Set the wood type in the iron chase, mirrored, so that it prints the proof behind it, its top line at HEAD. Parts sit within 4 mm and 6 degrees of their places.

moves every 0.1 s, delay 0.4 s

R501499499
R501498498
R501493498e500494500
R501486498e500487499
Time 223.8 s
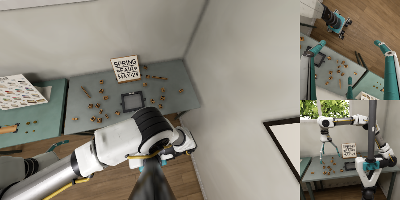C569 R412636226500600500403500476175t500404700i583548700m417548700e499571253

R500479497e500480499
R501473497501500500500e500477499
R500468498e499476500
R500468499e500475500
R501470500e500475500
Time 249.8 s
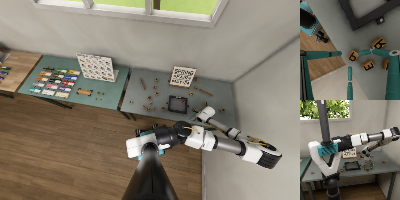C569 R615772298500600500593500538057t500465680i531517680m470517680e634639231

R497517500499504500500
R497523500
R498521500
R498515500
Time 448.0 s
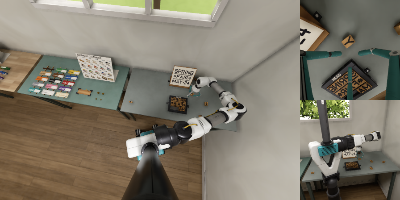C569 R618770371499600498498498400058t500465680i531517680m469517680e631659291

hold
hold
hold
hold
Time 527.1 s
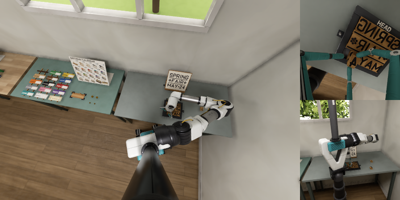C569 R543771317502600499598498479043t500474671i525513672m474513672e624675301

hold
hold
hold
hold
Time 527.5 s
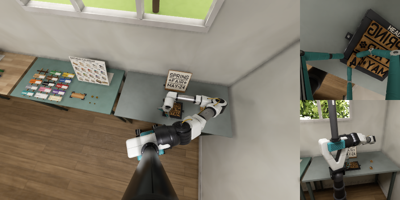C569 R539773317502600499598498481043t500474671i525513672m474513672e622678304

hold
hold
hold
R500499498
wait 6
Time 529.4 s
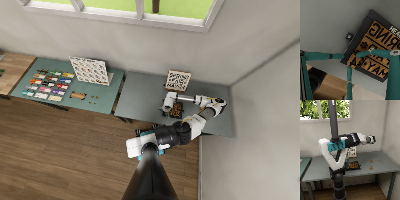C569 R538774317502600500598498483043t500474671i525513672m474513672e621679305

R504499500
R502500500
hold
R500503499
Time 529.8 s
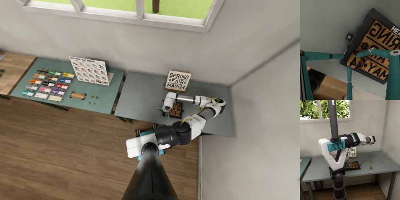C569 R539776317502600500598498483043t500474671i525513672m474513672e621679304

R499504499
R499505498
R499505499
hold
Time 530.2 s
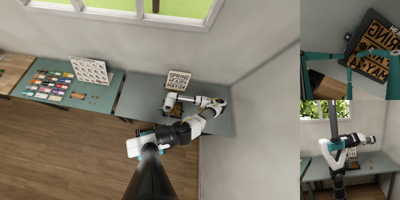C569 R540776318502600500598498483043t500474671i525513672m474513672e622679303

hold
hold
hold
hold
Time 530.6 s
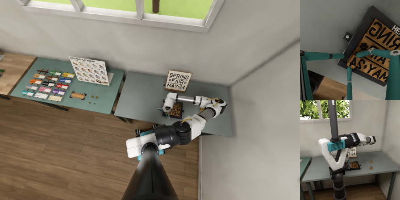C569 R540778318502600500598498483043t500474671i525513671m474513672e622679304

hold
Ri496500499
R499498499t500498501i499501500m502501499
R499496499t500495503i502503502m499503501
R500493499t500494503i503503502m497504502
R500486498i503503502
R500479498t500496507i504503508m496503508
R503470499t500491522i508505522m493505522
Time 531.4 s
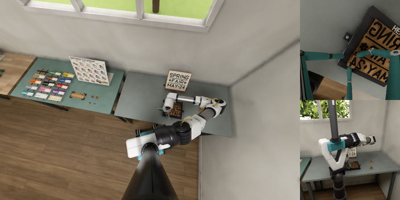C569 R540778318502600500598498483044t500472671i526513672m474513672e622679304

R508464501t500491522i508505522m492505522
R519458504500500501500t500491513i512507515m488507515
R528455506t500484505i513507505m487507505
R536455508499500501500t500480502i515508501m485508501
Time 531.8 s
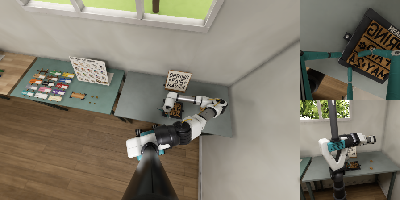C569 R540773318502600500598498483059t500465679i531518680m469518679e623676303

R538459508499500501500t500483501i512507500m487507500
R535467508t500491500
R528474506500500501500m497502500
R519483504i501501500
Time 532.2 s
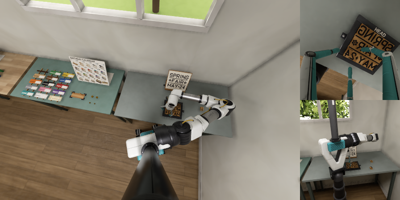C569 R548758320501600500598499483096t500446699i548527699m453527699e630663293

R511490502
R504495501
hold
hold
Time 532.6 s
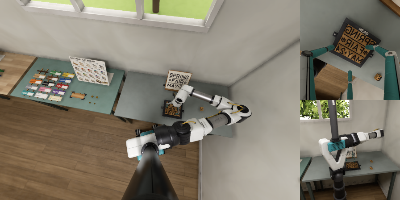C569 R559747323500600500598500483119t500434699i557533699m443533699e635652281

hold
R499499498
hold
hold
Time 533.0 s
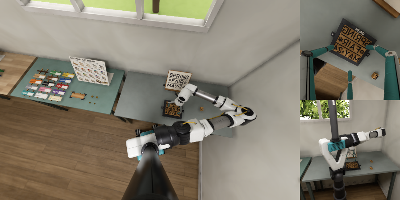C569 R561745323500600500598500483120t500434699i557533699m443533699e635651280

hold
hold
R499499499
hold
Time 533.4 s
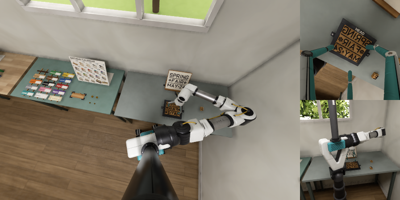C569 R561745323500600500598500483120t500434699i557533699m443533699e635651280

hold
hold
hold
hold
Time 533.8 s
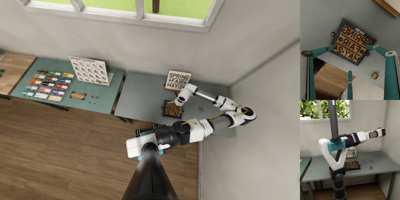C569 R561746323500600500598500483120t500434699i557533699m443533699e635651280

done
